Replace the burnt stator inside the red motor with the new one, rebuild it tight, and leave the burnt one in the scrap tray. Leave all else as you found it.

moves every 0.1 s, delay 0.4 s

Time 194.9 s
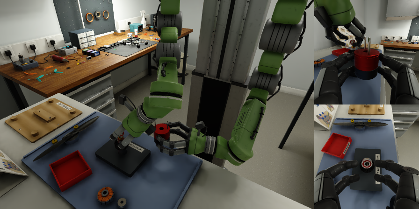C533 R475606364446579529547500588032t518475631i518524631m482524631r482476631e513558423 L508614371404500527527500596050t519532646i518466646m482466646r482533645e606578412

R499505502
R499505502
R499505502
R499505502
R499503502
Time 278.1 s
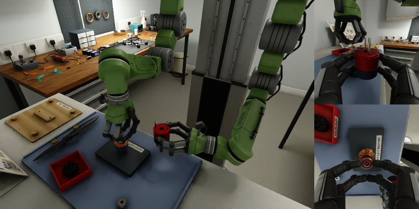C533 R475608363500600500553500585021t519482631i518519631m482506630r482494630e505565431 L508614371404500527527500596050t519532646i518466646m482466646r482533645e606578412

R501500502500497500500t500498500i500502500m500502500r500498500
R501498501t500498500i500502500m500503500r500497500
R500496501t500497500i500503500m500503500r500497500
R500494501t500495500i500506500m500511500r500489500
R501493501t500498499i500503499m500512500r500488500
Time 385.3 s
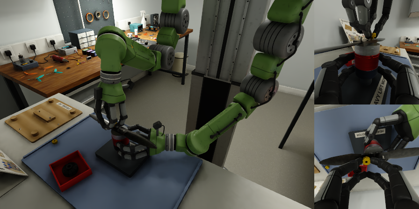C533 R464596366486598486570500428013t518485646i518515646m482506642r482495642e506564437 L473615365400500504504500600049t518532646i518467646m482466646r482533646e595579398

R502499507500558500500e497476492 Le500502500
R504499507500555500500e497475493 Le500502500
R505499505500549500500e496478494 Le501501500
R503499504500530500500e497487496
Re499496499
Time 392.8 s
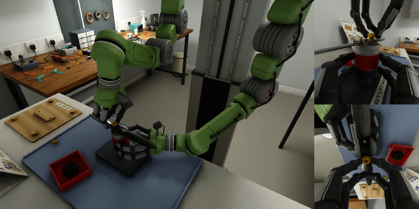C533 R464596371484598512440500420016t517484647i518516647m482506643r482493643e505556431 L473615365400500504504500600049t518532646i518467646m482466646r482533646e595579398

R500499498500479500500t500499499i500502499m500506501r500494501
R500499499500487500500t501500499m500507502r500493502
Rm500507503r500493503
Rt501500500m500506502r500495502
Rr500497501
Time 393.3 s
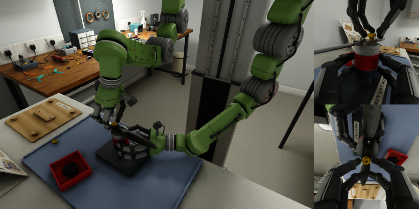C533 R463596370482598508461500408024t517480647i518520647m482510643r482490643e506556433 L473615365400500504504500600049t518532646i518467646m482466646r482533646e595579398

Rt500502500i500498500m500498500r500502500
Rt500504500i500496500m500496500r500504500
Rt500504500
Rt500504500i500496500m500496500r500504500
Rt500499500i500496500m500496500r500504500
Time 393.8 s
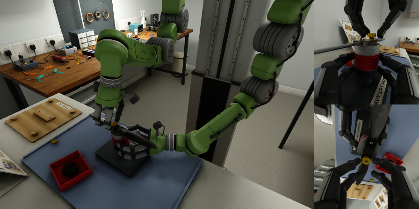C533 R463596369481598505472500404025t518480646i518521646m482519646r482482646e506556433 L473615365400500504504500600049t518532646i518467646m482466646r482533646e595579398

Rt500499500m500496500r500504500
Ri500501500m500496500r500504500
Rm500496500r500504500
Rm500496500r500504500
Rm500496500r500504500
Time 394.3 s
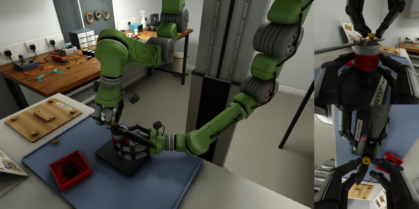C533 R463596369481598505472500404017t518483647i518517646m482514646r482487646e506556433 L473615365400500504504500600049t518532646i518467646m482466646r482533646e595579398

Rm500496500r500504500
Rt500501500i500499500m500499500r500501500
Rt500518493i500475489m500477487r500523487
Rt500502500i500498500m500498500r500503500
Rt500508497i500489496m500488495r500512495
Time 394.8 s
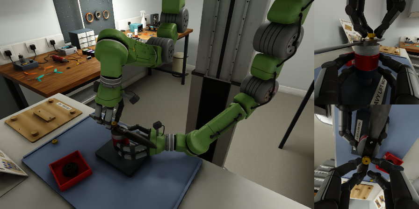C533 R463596369481598505472500404019t518482647i518518646m482508646r482492646e506556433 L473615365400500504504500600049t518532646i518467646m482466646r482533646e595579398

Rt500524487i500467481m500467478r500533477
Rt500538474i500450460m500452454r500548454
Rt500540471i500448454m500450448r500550448
hold
Rm500451450
Rr500549450
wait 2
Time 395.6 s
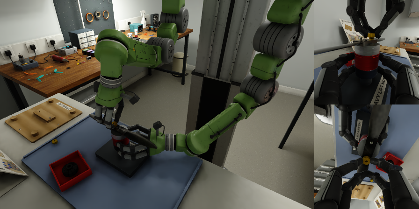C533 R463596370481598506472500404012t519487645i518514645m482505645r482496645e506556433 L473615365400500503503500600049t518532646i518467646m482466646r482533646e595579398

R502498501500508500500
R502498502500517500500
R502499503500521500500
R502499503500520500500
R502498502500513500500
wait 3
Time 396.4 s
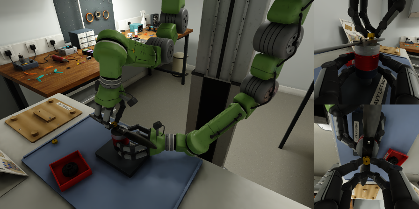C533 R463596370482598509453500412012t518487645i518514645m482505645r482496645e505556432 L473615365400500504504499600049t518532646i518467646m482466646r482533646e595579398

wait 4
R501498501500508500500
R502498502500514500500e498494497
R502498502500516500500
R502498502499515500500e498491498 Le499499500
R502497501499510500500
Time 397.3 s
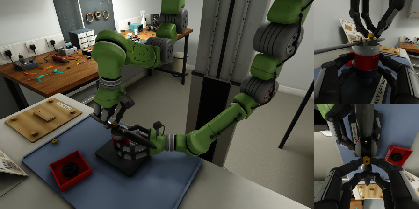C533 R464596371483598511444500417012t518487645i518514645m482505645r482496645e505556431 L473615365400500504504499600049t518532646i518467646m482466646r482533646e595579398

R501498501
hold
hold
R501497501500500500500t502531481i499457469m500458465r500542465
R501497500500499500500t501511495i500483493m500483491r500517491
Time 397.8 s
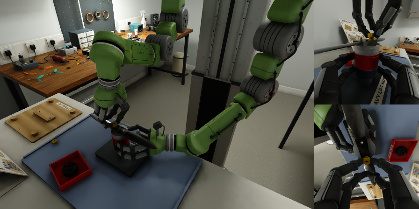C533 R464596371486598514427500432012t517486645i518514645m482505645r482496645e504553430 L473615365400500504504499600049t518532646i518467646m482466646r482533646e594579398

R500498500500498500500t500499500i500500501m500500501r500500501
R501498501500498500500t500499500i500501500m500501500r500499500
R501498501500498500500t500499500i500502500m500501500r500499500
R501498501500498500500t500499499i500501499m500501499r500499499
R501494500t500495499i500505499m500506499r500494499
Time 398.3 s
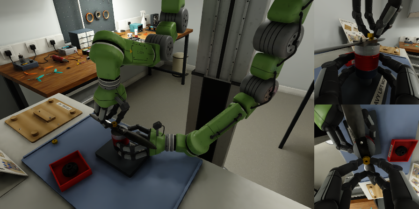C533 R464596371486598514428500431013t517485645i518514646m482505646r482495646e504553430 L473615365400500504504499600049t518532646i518467646m482466646r482533646e594579398

R500488501500498500500t500492501i500508500m500513500r500487500
R496486502500491500500t501494502i500506501m500513501r500486501e500487502 Le500501500
R490488503499483499500t501498501i500502501r500490501e499489504
R483492504499470499500t501502500i500499500e498496507
R476496505499459499500i500498500m500502500r500498500e497500508
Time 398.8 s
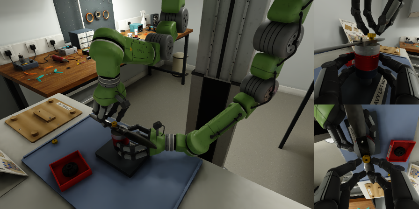C533 R464594371486598514430500428022t517481645i518519645m482510646r482491646e504552430 L473615365400500504504500600049t518532646i518467646m482466646r482533646e594579398

R472500505500453499500t500501500e496500508
R471502506500452498500e494499507 Le501503501
R471504506500451498500e491500504
R471505506500450499500
R470505505500450499500
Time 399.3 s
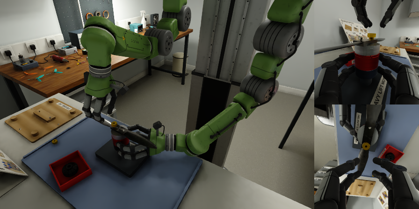C533 R455590372483598504475500403028t518478646i518522646m482521647r482479647e504548433 L473615365400500504504500600049t518532646i518467646m482466646r482533646e594579398

R470507505501451499500
R471509505501451499500
R471510505501451500500
R470511505501450500500
R471512504501450500500
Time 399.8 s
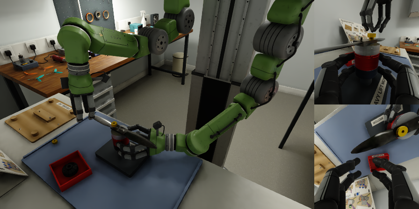C533 R439593374489599491562499421028t518478646i518522646m482522647r482478647e498547435 L473615365400500504504500600049t518532646i518467646m482466646r482533646e595580398

R471515504501451501500
R471518505501451502500
R471521505502450502500
R472525504502451502500
R475532503501457502500e472501488 Le499500499
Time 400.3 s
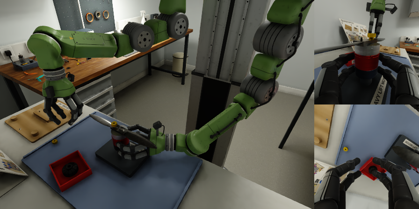C533 R422599376501599489600499501028t518478646i518522646m482522647r482478647e485543430 L473615365400500504504500600049t518532646i518467646m482466646r482533646e595580398

R480535503500465502500e477509490 Le499500499
R489530502500479502500e486512494
R496521501500491502500e494510497 Le499500499
R501511501500497501500
hold
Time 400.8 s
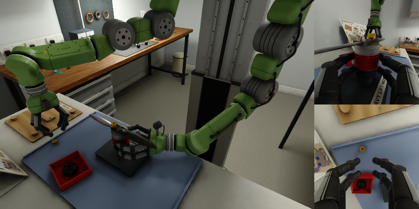C533 R407614378508600495565499576028t518478646i518522646m482522647r482478647e468539423 L473615365400500504504500600049t518532646i518467646m482466646r482533646e595580398

hold
hold
hold
hold
R502499500
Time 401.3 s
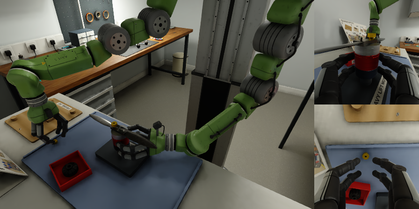C533 R405622378507600496553499585028t518478646i518522646m482522647r482478647e464542421 L473615365400500504504500600049t518532646i518467646m482466646r482533646e595580398

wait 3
R501505499
R501511499
R501513499
R502511500
R502509500
R501507500
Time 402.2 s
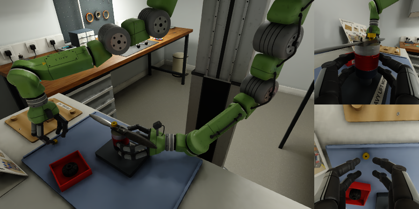C533 R405623378507600496553500585028t518478646i518522646m482522647r482478647e464542421 L473615365400500504504500600049t518532646i518467646m482466646r482533646e595580398

R501503500
hold
R502499501
hold
Rt500502500i500498500m500497500r500503500
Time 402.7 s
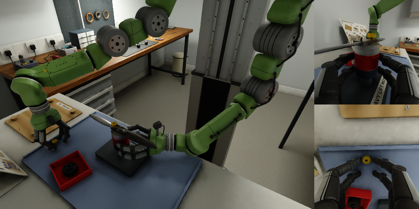C533 R405629377507600496553499585028t518478646i518522646m482522647r482478647e463543420 L473615365400500504504500600049t518532646i518467646m482466646r482533646e595580398

Rt500508500i500492500m500495500r500505500
R501499501t500510500i500491500r500505500
Rt500504500i500496500m500495500r500505500
Rt500499500i500501500m500495500r500505500
R502499501m500495500r500505500
Rt500507498i500492498m500494498r500506498
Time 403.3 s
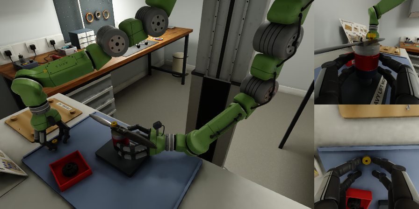C533 R405630377507600496553500585023t518481646i518520646m482520647r482480647e463544420 L473615365400500504504500600049t518532646i518467646m482466646r482533646e595580398

Rt500513496i500484494m500488494r500512494
Rt500516494i500478491m500484492r500516492
hold
Ri500478490
Ri500478491
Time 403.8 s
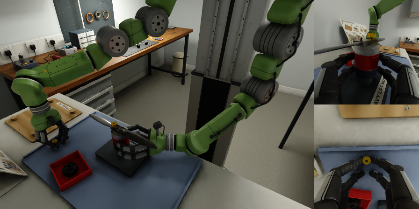C533 R405630378507600496553500585017t518484646i518517647m482512646r482488646e463544420 L473615365400500504504500600049t518532646i518467646m482466646r482533646e595580398

hold
hold
R501492501
R502484500
R504474500500498500500
R509466500500495500500
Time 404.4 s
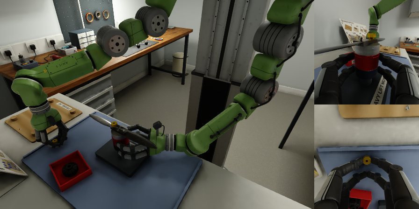C533 R405630378507600496553500585013t518486646i518516646m482506643r482494643e463544420 L473615365400500504504500600049t518532646i518467646m482466646r482533646e595580398

R517458498500488500500
R525455496500481500500
R534458494500475500500
R541463493501470499500
R547469492501465499500
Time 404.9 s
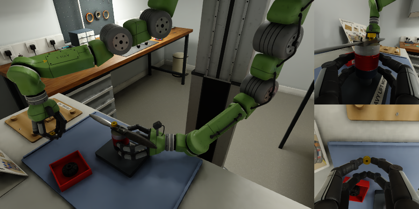C533 R407617377507600496549500587013t518486646i518516647m482506643r482494643e466542421 L473615365400500504504500600049t518532646i518467646m482466646r482533646e595580398

R550474491501463499500
R551480491501462499500
R552483491501461499500e527500504
R552487491501460499500e526510504 Le501502500
R552491491501460499500e524513504 Le500500500
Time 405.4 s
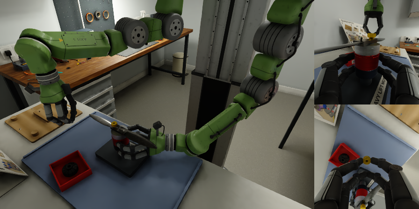C533 R427598374507600500498500600013t518486646i518516647m482506643r482494643e480538424 L473615365400500504504500600049t518532646i518467646m482466646r482533646e595580398

R552494491500461498500e523509504
R553497492500461498500e522506505
R551501492501462499500e520507505 Le500500500
R546504493501466500500e517507504
R533508495500475499500e512507504
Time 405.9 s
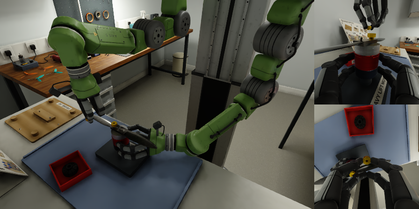C533 R454590370505600505432499574013t518486646i518516647m482506643r482494643e495539428 L473615365400500504504500600049t518532646i518467646m482466646r482533646e595580398

R520510497500485499500 Le499498499
R510507499500493499500
hold
R501501501
hold
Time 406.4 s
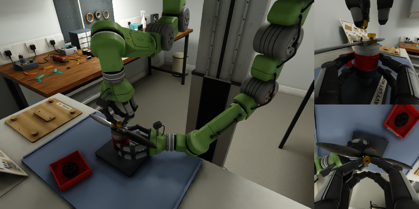C533 R475591367501600508404499527013t518486646i518516647m482506643r482494643e505543431 L473615365400500504504500600049t518532646i518467646m482466646r482533646e595580398

R501500501
R501502502
R501504502
R500505502
R500504501
R501502501
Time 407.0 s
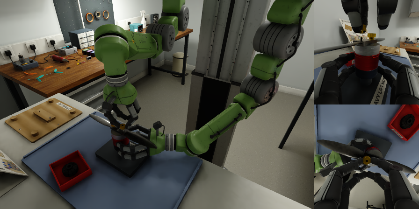C533 R477594366502600508402500521013t518486646i518516647m482506643r482494643e506543432 L473615365400500504504500600049t518532646i518467646m482466646r482533646e595580398

hold
hold
hold
hold
R502500500500511500500
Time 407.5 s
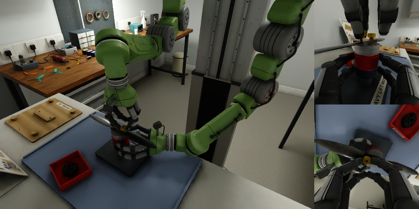C533 R477596367502600508402500521013t518486646i518515646m482506643r482494643e506545432 L473615365400500504504500600049t518532646i518467646m482466646r482533646e595580398

R504500499500525500500
R505500498500539500500
R506500496500549500500
R505500495500553500500
R504500495500554500500
R503500494500555500500
R502500493500555500500e499509498
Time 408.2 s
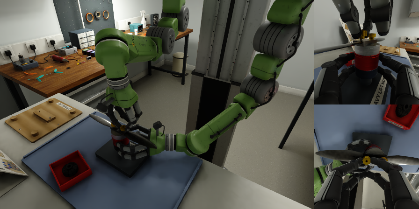C533 R478596366504600507415500552013t518486646i518515646m482506643r482494643e506547432 L473615365400500504504500600049t518532646i518467646m482466646r482533646e595580398

R500500493500555500500e499505498
R499500494500555500500
R497500495500554500500
R496500495500554500500
R495500496500555500500
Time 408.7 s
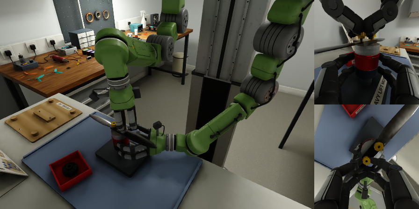C533 R480596363508600500498500600013t518486647i518515646m482506643r482494643e505553431 L473615365400500504504500600049t518532646i518467646m482466646r482533646e595580398

R494500497500555500500
R494500499500555500500e499506499
R493500501500555500500
R493500502500555500500
R494500503500555500500e499503498
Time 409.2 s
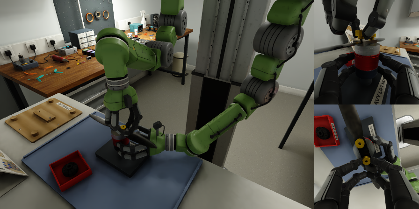C533 R478596359504600493584500554013t518485647i518515646m482506643r482494643e505559430 L473615365400500504504500600049t518532646i518467646m482466646r482533646e595580398

R495500505500554500500e500499499
R496500506500552500500e500498500
R497500506500543500500e500498500
R499499505500532500500e500497500
R500499503500517500500e500498500
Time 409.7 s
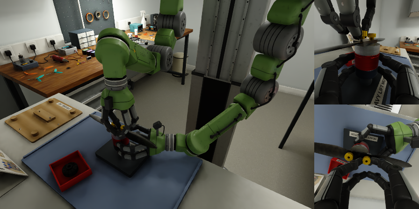C533 R474596359496600493590500456013t518485647i518515646m482506643r482494643e504562429 L473615365400500504504500600049t518532646i518467646m482466646r482533646e595580398

hold
hold
Rt500511496i499484494m500493497r500507497
R502498500500496500500t500504499i500494498m500498499r500503499
R502498499500487500500t500499500i500501500m500501500r500499500
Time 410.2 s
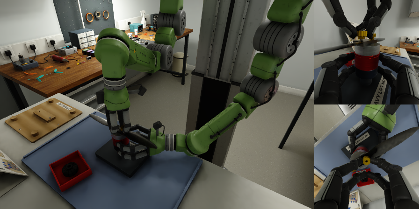C533 R472596361493600497543500410013t518486647i518515646m482506643r482494643e505561429 L473615365400500504504500600049t518532646i518467646m482466646r482533646e595579398

R503499498500476500500t500499500i500501500m500501500r500499500
R505499497499463500500t500499500i500502500m500502500r500498500
R506499496499452500500t500498500i500502500m500502500r500498500
R507499496500447500500t500497499i500503499m500503500r500497500
R508499498500446501500i500501500
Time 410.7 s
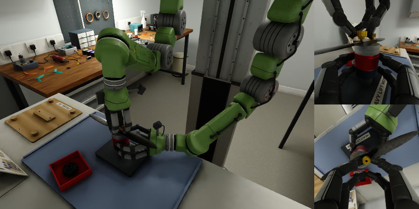C533 R472596360494600496553500415017t518484647i518517647m482507643r482493643e505561429 L473615365400500503503500600049t518532646i518467646m482466646r482533646e595579398

R508499499499446500500t500499500m500505501r500495501
R508499501500446500500m500506502r500493502e501488503 Le500501500
R508499502500447500500m500507503r500493503
R508499504500447500500r500494502
R507499505500446500500m500504502
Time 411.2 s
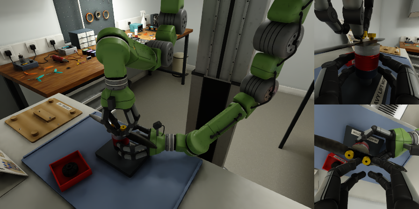C533 R475596358499600492600500491023t518480646i518519647m482510643r482490643e505558430 L473615365400500504504500600049t518532646i518467646m482466646r482533646e595579398

R506499506500446500500 Li500547477r500454481
R505500507500446500500
R504500508499446500500m500501500
R502499508499446500500
R500499508500448500500
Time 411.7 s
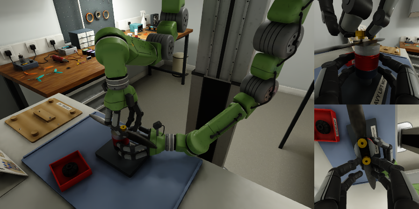C533 R479596360506600495569500572022t518481647i518519647m482518646r482482646e505552431 L473615365400500504504500600049t518532646i518467646m482466646r482533646e595579398

R500500507500458500500
R500501505500469500500e500500499
R500500503500483500500
hold
hold
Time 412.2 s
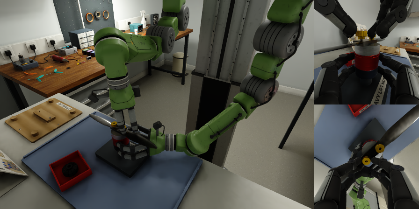C533 R480596364508600502470500595022t518481647i518519647m482519647r482481646e506545432 L473615365400500504504500600049t518532646i518467646m482466646r482533646e595579398

hold
hold
R501500500500501500500t500504500i500496500m500497500r500502501
R501500500500502500500t500506500i500494500m500495500r500504501
R501499500500503500500t500506500m500495500
R501499500500504501500t500502499i500498499
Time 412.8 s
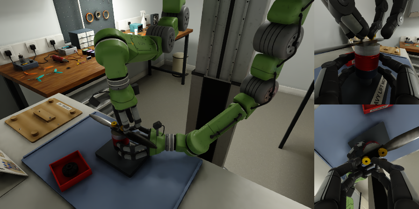C533 R480596365507600504450500587022t518481647i518519647m482519647r482481646e506545432 L473615365400500504504500600049t518532646i518467646m482466646r482533646e595580398

R501500500500505501500t500507497i500489496m500492497r500508497
R501500500500508500500t501513494i500481491m500485493r500516492
R502499498500520500500t501517492i500475488m500480489r500521489
R502499496500533500500m500485492r500515492
R501499494500544500500t500518492m500487494r500513494
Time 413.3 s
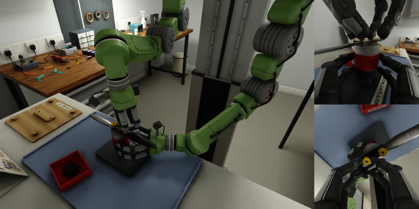C533 R480596364507600504455500589016t518484647i518517647m482514647r482485647e506546432 L473615365400500504504500600049t518532646i518467646m482466646r482533646e595580398

R500498494500552500500i500476489
R499498494500555500500t500517493
R497499494500556500500
R496499495500556501500
R495499496500556501500
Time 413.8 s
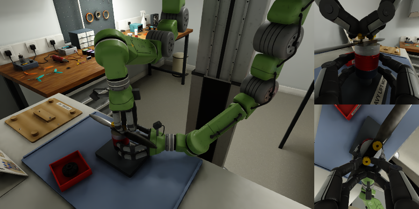C533 R480596362508600500509500600013t518486646i518515646m482506642r482494643e505549431 L473615365400500504504500600049t518532646i518467646m482466646r482533646e595580398

R494499497500556500500
R493499499500556500500
R493499500500556500500
R494499502500556500500
R494498504500555500500
